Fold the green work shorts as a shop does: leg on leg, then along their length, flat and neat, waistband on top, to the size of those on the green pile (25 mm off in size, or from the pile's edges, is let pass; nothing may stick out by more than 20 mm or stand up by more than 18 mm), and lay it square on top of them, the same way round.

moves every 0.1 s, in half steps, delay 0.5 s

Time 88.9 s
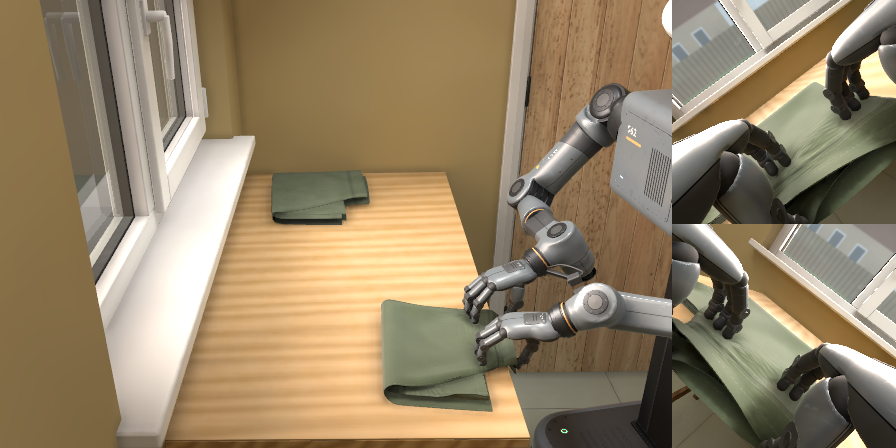C528 R577721567470595489406469483055t517511624i527582625m506582625r484583621e617698666 L577722534471595511594531487056t517489624i527418625m506417624r484417621e696673490

L520494503500496496500
L524496503500496496500
L527498505499496495500
L529498506499496495500
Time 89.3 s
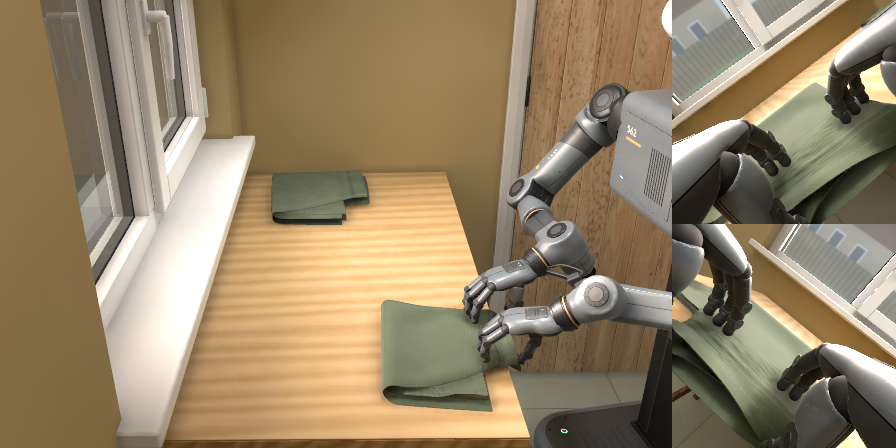C528 R577721567470595489406469483055t517511624i527582625m506582625r484583621e617698666 L579719535475596510596526488055t517489624i527418625m506418624r484418621e695669488

Rm500500501 L525500506500494496500
L522502506499494497500
L520508505500496496500
L518514504500496496500
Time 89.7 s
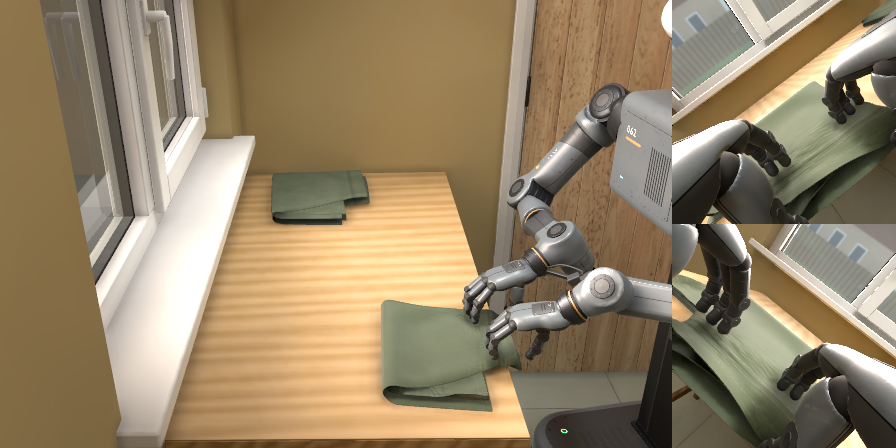C528 R577721567471595489406469483055t517511624i527582625m506583624r484583621e617698666 L584718535478597509597523491055t517489624i527418625m506418624r484418621e698667488

L513516501
L511516502499498497500
L506514501
L504514500
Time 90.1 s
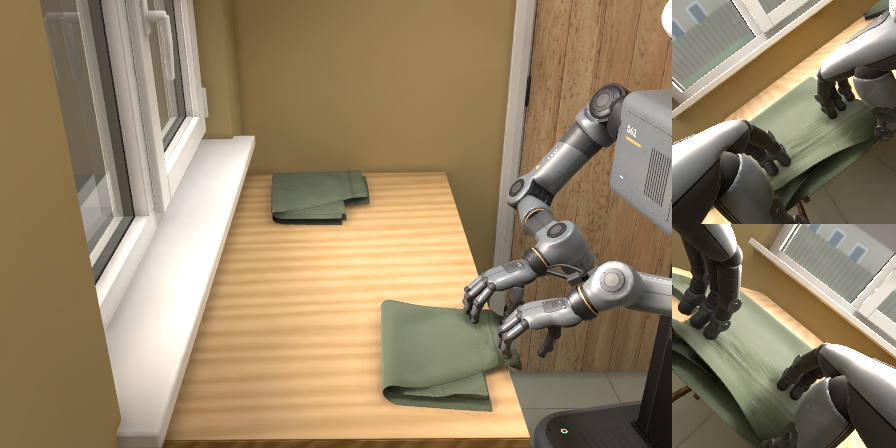C528 R577721567471595489406469483055t517511624i527582625m506583625r484583621e617698666 L590718536480598508598520495055t517489624i527418625m506418624r484418621e702667489

L503514499
L503512499
Rm500499500
hold
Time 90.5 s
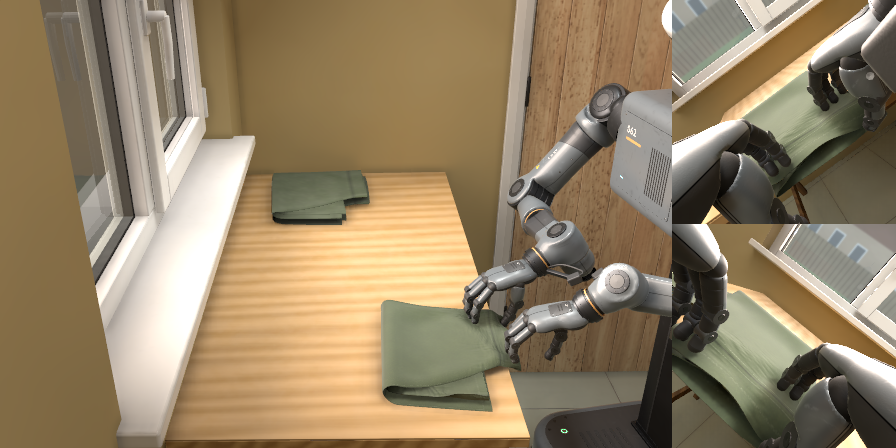C528 R577721567471595489406469483055t517511624i527582625m506583625r484583621e617698666 L593721537483598507598518497055t517489624i527418625m506418624r484418621e704668490

Ri500500501
Lm500499500
hold
hold
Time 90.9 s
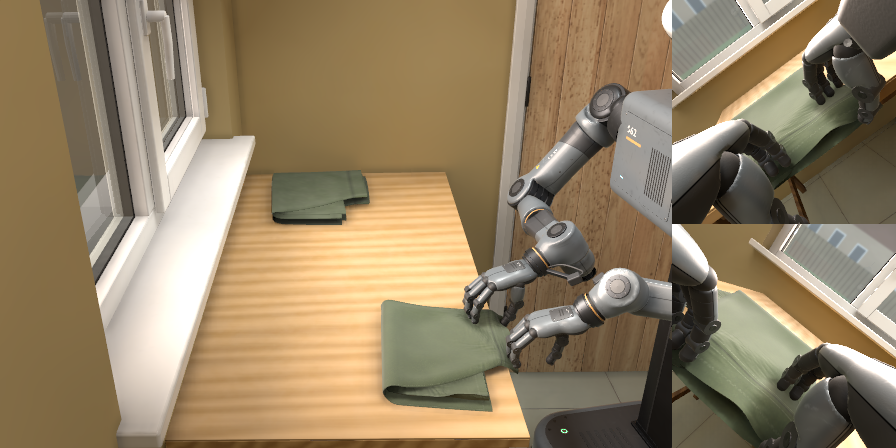C528 R577721567471595489406469483055t517511624i527582625m506583625r484583621e617698666 L594724537483598507598518497055t517489624i527418625m506418624r484418621e705669491

R498496499501500498500 L500490500
R498490499500500496500i500501499m500499499e490494496 L503476499499500497500
R498484499501500494500 L503470499
R500482500501500494500 L503470499501500498500
R501482498500500496500m500501501 L502470497501500498500
R500484500500500496500m500501501 L501472494499500497500
R502486501501502494500i500499500 L500474496499500497500e493466489
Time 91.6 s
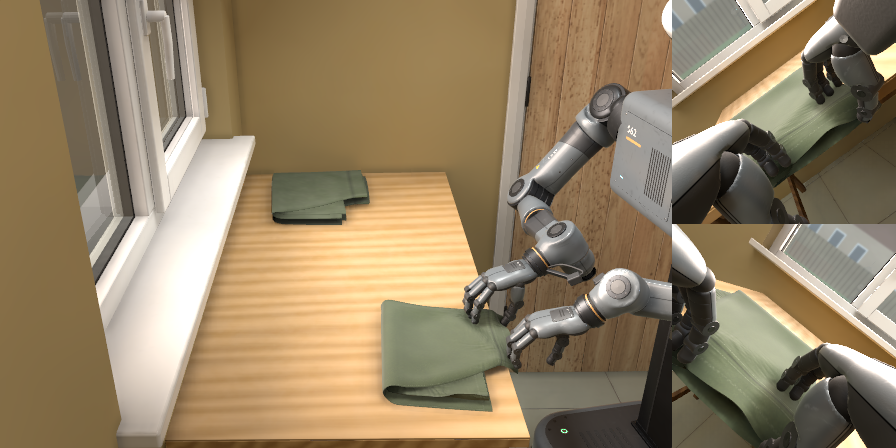C528 R577720566471595490406470483055t517511624i527582626m506582625r484583621e616697666 L594722537483598508598517497056t517489624i527418625m506417624r484418621e705667490

R502486501 L499480495499500497500
R500488500500502496500 L494484491499500497500
R503492499 L488488485499502497500
R503494499500500496500 L477488476499504497500
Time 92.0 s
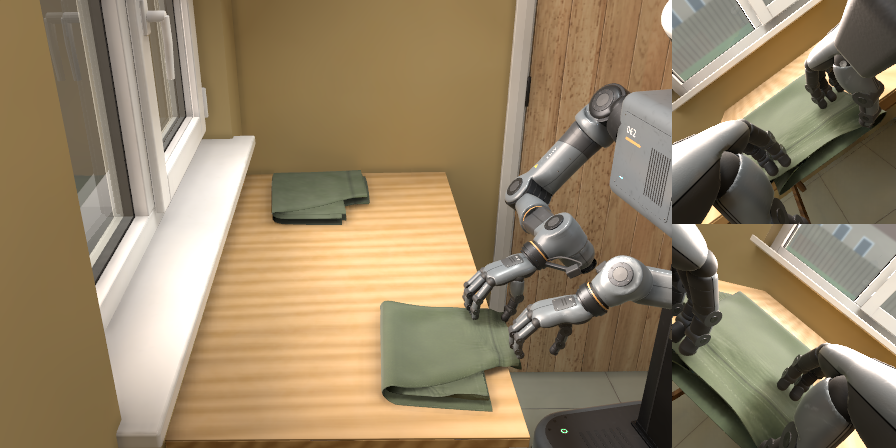C528 R577717566475596490405474483056t517511624i527583625m506582624r484583621e615696665 L594716536485599508599516497056t517489624i527418625m506417624r484418621e704662487

R503496499 L464488471499504497500
R505498496501502498500 L451490461499504495500
R510500492501504498500 L443490456498504496500
R512502488499504497500 L438490453498506496500
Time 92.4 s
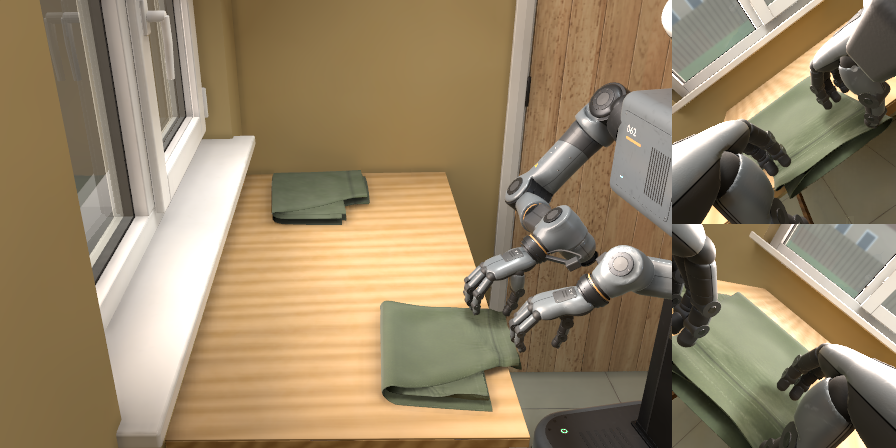C528 R578714567479597491404478484055t517511624i527582625m506583625r484583621e615696663 L594712534487599507599513497056t517489624i527418625m506417624r484418621e702656485

R514502485499504497500 L439492451498506496500
R518502483499504497500 L440494452498506496500
R519502481499504497500 L444496457498506496500
R520504482499504497500 L453496462497504498500
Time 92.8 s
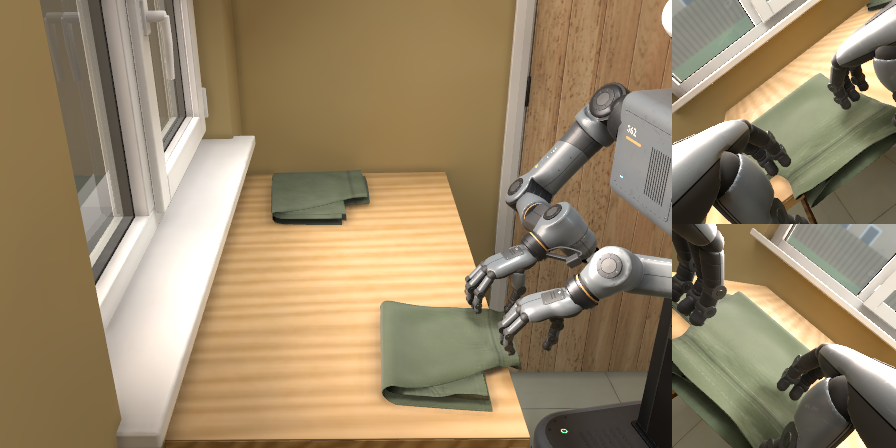C528 R579713566481598492403480485055t517511624i527582625m506583625r484583621e616696661 L585709527490599507599510493056t517489624i527418625m506417624r484418621e693651483

R520504482498504499500 L461498467497504498500
R520506486498504499500 L470504472497504498500m500501500
R518506490500504500500 L472508476495502497500
R517508492500504500500 L476514478496502495500
